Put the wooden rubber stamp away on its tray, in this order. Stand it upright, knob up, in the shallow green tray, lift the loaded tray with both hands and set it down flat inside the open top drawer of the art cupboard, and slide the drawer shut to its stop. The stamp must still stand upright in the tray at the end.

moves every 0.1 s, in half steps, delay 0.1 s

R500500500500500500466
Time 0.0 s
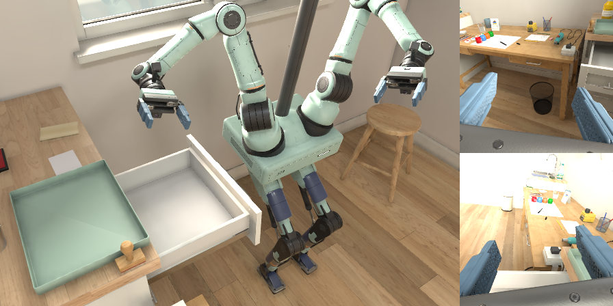C540 R459642456540511409415467458094e496603536 L613643485446522419422525558094e616607598

R498500495503502499500
R495502484505504498500
R490506463513508498500
R485510440520514497500
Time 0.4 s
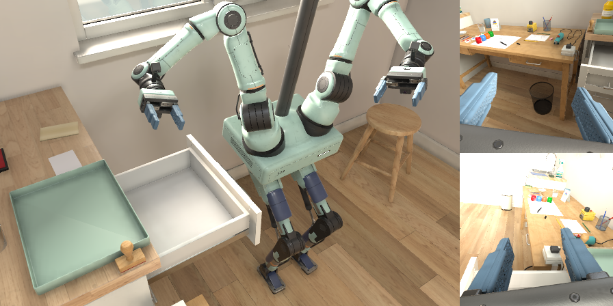C540 R458642454539512409415468459060e496603536 L613643485446522419422525558094e616607598

R477516417530520496500
R472518401535524494500
R469520393540526494500
R469520388540528492500
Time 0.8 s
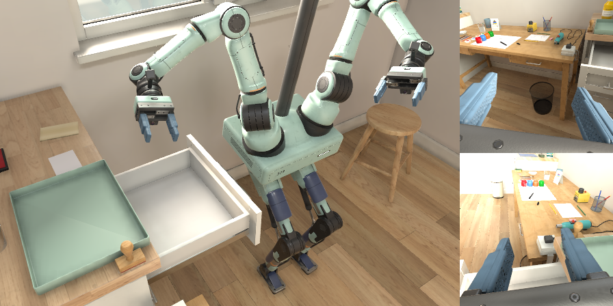C540 R454645440529528409409478464060e499601525 L613643485446522419422525558094e616607598

R468520387542530493500
R469520385542530493500
R468520387541530495500
R469520388540530494500
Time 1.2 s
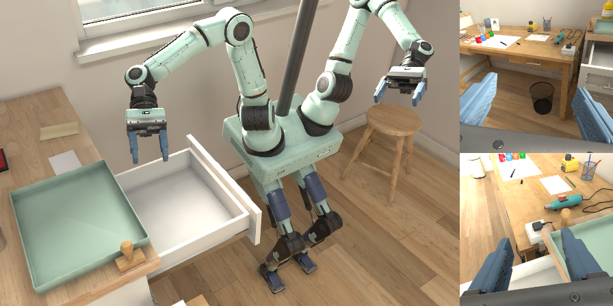C540 R450648424519545413405487473060e500601515 L613643485446522419422525558094e616607598

R469518388540530494500
R468518390540530492500
R471516394540528494500
R472516401537526495500
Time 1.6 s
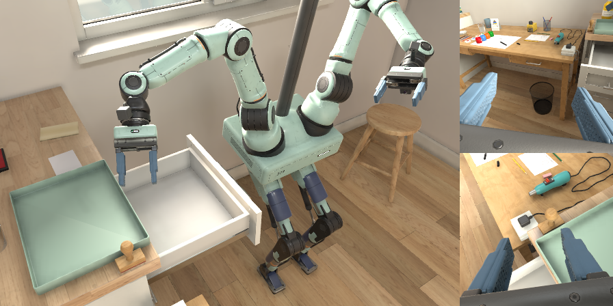C540 R445651407508564423401496486060e499604500 L613643485446522419422525558094e616607598

R478514418530522496500
R482510440522518496500
R490506463
R494502481507506499500
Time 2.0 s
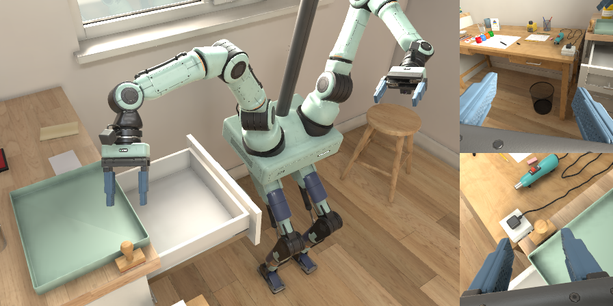C540 R441653393501576435400500498060e495613482 L613643485446522419422525558094e616607598

hold
hold
hold
hold
R501512494500500500496
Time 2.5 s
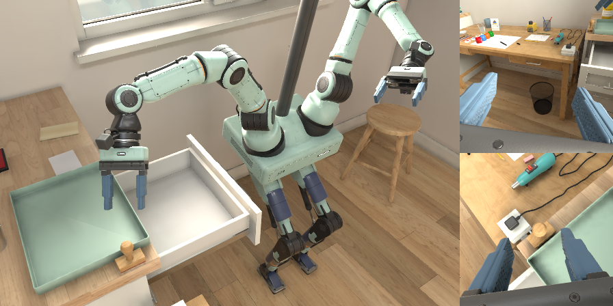C540 R441653392501577436400500499060e495614481 L613643485446522419422525558094e616607598

R500528487
R502556476
R501578464
R500590457
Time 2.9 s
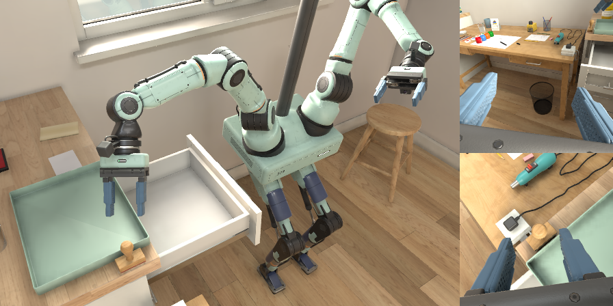C540 R441658390501577436400500499056e495615480 L613643485446522419422525558094e616607598

R500592454
R500580457
R500566462
R498546470
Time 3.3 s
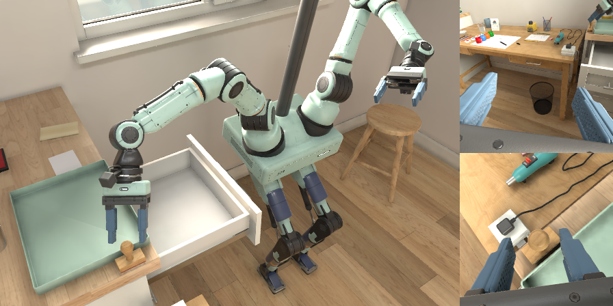C540 R441672383501577436400500499056e494620474 L613643485446522419422525558094e616607598

R499530477
R500516487
R501508494
hold
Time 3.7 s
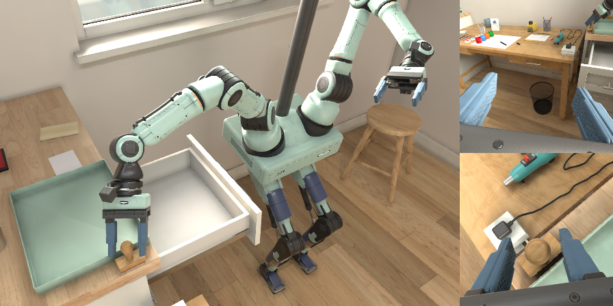C540 R441677379501577436400500499056e493623470 L613643485446522419422525558094e616607598

R500502500500500500460
R500500500500500500460
R500500500500500500460
R500500500500500500490
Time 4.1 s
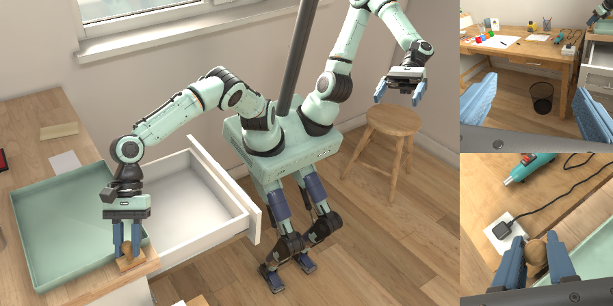C540 R441677379501577436400500499026e493623470 L613643485446522419422525558094e616607598

R500498500500500500490
R500490500500500500490
R500476500
R500456500
R500438500
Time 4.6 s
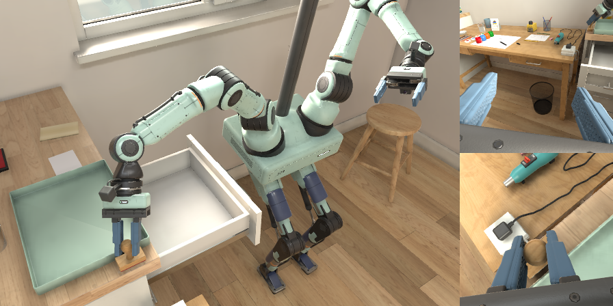C540 R441674379501577436400500499026e493623470 L613643485446522419422525558094e616607598

R500438500
R500450500
R500470500
hold
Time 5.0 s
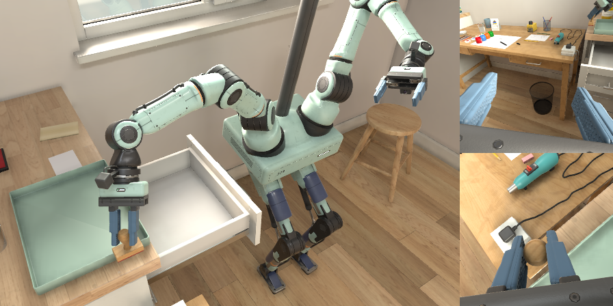C540 R441666379501577436400500499026e493623471 L613643485446522419422525558094e616607598

R500494500
hold
hold
hold
R490500510
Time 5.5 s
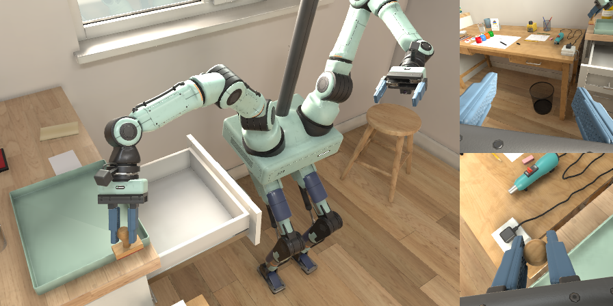C540 R441665379501577436400500499026e493623471 L613643485446522419422525558094e616607598

R477500526
R455500553
R438500578
R421502596
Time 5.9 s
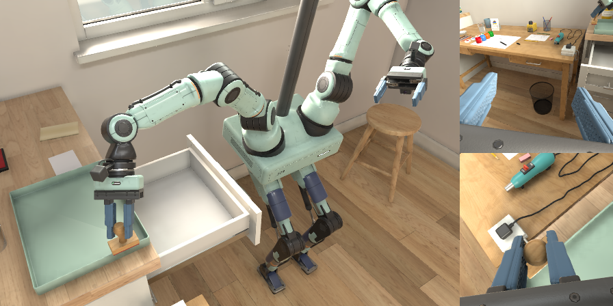C540 R435665386501577436400500499026e491621473 L613643485446522419422525558094e616607598

R414502606
R413506607
R416508602
R432524584
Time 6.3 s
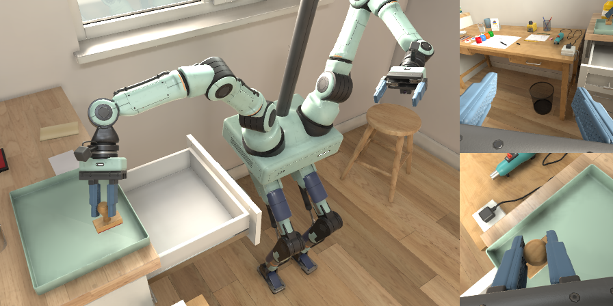C540 R422666402501577436400500499026e487620477 L613643485446522419422525558094e616607598

R449538561
R472550535
R486552517
R494542506
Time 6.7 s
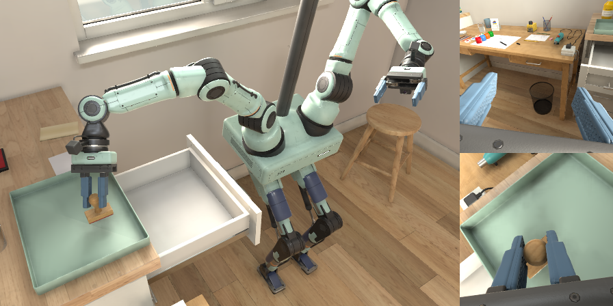C540 R416672410501577436400500499026e484622478 L613643485446522419422525558094e616607598

R499528502
hold
R500506500500500500525
R500502500
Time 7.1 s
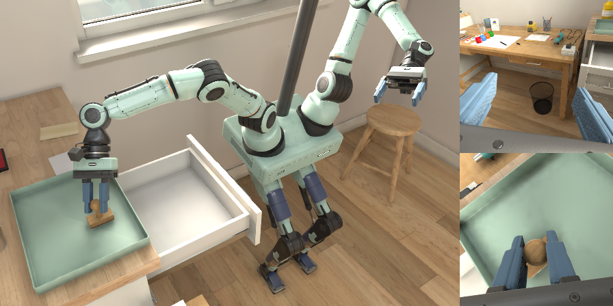C540 R416676410501577436400500499027e484622477 L613643485446522419422525558094e616607598

hold
hold
R500498500
R501492503
R501480507
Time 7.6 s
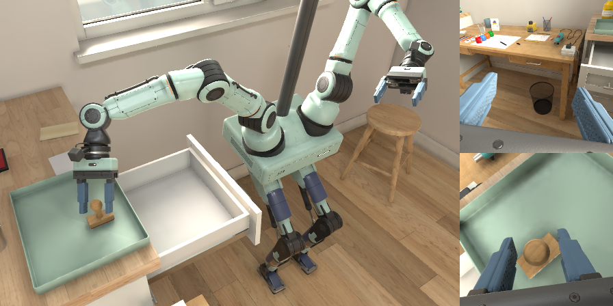C540 R416676410501577436400500499051e484622477 L613643485446522419422525558094e616607598

R500460516
R500442525502500501484
R504438531508496502500
R510446533514492503500
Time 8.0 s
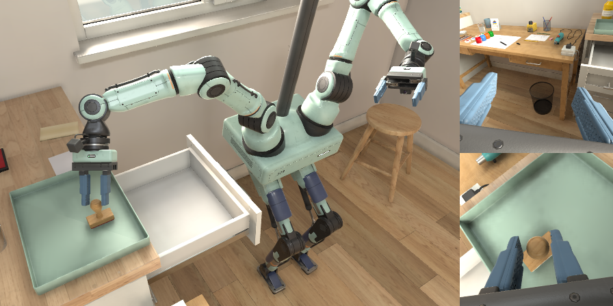C540 R416669413500577436400500499035e484621479 L613643485446522419422525558094e616607598

R516466529522486505500
R521486525529482509500
R524502522535478510500
R528512520539476512500
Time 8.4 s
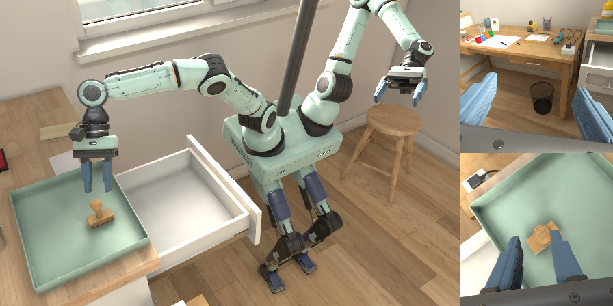C540 R419664418502585448401496490035e485620480 L613643485446522419422525558094e616607598

R528514520542476511500
R528516520542476511500
R528516520542476511500
R528516520541476513500
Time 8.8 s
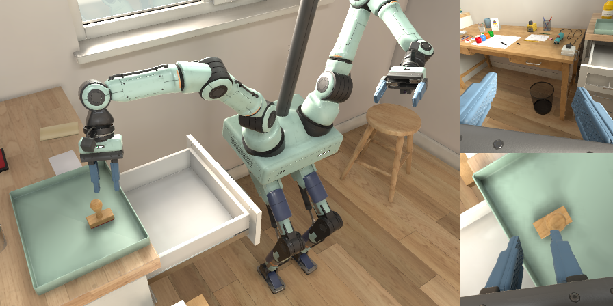C540 R423667421502595469403494476035e486621477 L613643485446522419422525558094e616607598

R525514520541476513500
R525512520541476513500
R525512520542476511500
R525514520542476511500
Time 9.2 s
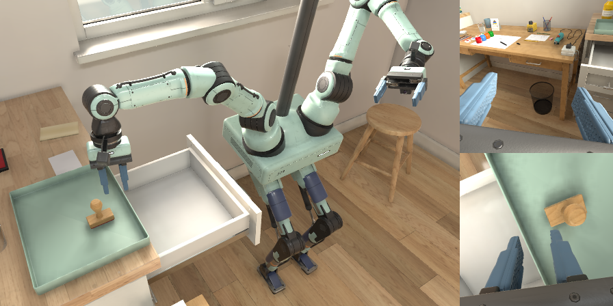C540 R427669424498600490408495462035e488623473 L613643485446522419422525558094e616607598

R525512518540476510500
R523510517535478510500
R517506514528484508500
R511506508520488506500
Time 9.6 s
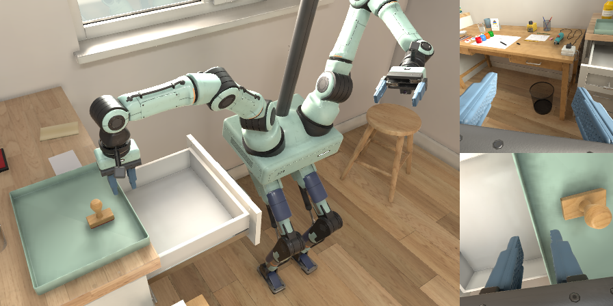C540 R430670427493599508413498451035e490625471 L613643485446522419422525558094e616607598

R506504506
hold
hold
R500500500502500501500
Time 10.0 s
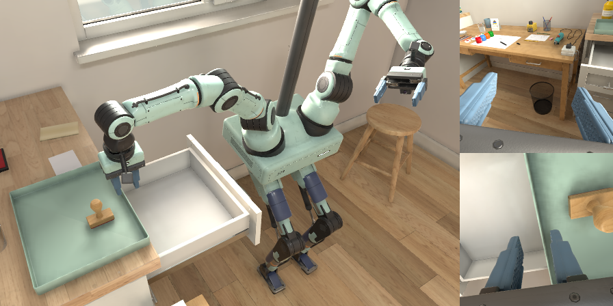C540 R432671427491599514415500448035e491625469 L613643485446522419422525558094e616607598

hold
R500500500
R500500500500500500494
R498508499
